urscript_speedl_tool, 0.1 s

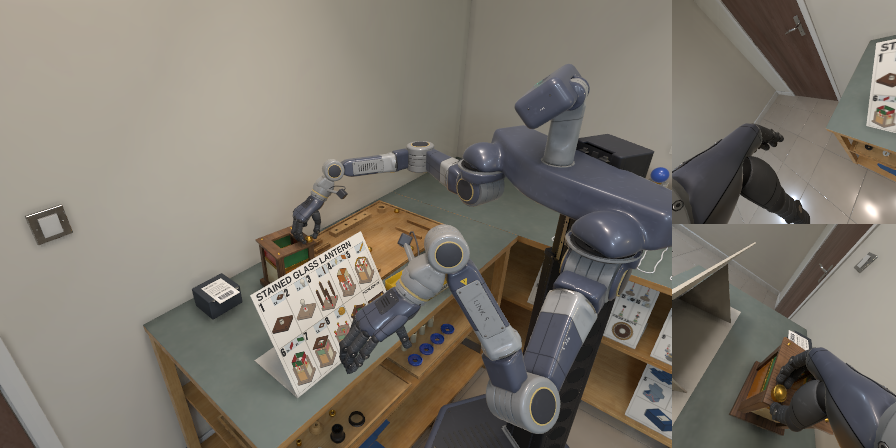R -124 751 1237, 0 100 0, -86 0 -51, 28, tips 15 25 125, 24 68 125, 6 68 125, -10 41 64, -22 39 59. L 48 600 582, 0 100 0, 97 0 26, 96, tips 15 12 123, 21 -106 124, 4 -106 125, -13 -107 122, -28 -104 102. Base. Camera 963, -2 49 87, 100 4 0

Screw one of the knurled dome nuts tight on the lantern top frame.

speedl(in_tool([0.000, 0.000, 0.000, 0.00, 0.06, -0.48]), a=5) # right
rq_move(210) # right
set_thumb([0.000, 0.000, 0.000]) # right
set_index([0.000, 0.000, 0.000]) # right
set_middle([0.000, 0.000, 0.000]) # right
set_ring([0.000, 0.000, 0.000]) # right
set_little([0.000, 0.000, 0.000]) # right
speedl(in_tool([0.000, 0.000, 0.000, 0.00, 0.00, 0.00]), a=5) # left
rq_move(0) # left
set_thumb([0.000, 0.000, 0.000]) # left
set_index([0.000, 0.000, 0.000]) # left
set_middle([0.000, 0.000, 0.000]) # left
set_ring([0.000, 0.000, 0.000]) # left
set_little([0.000, 0.000, 0.000]) # left
set_base([0.000, 0.000, 0.00])
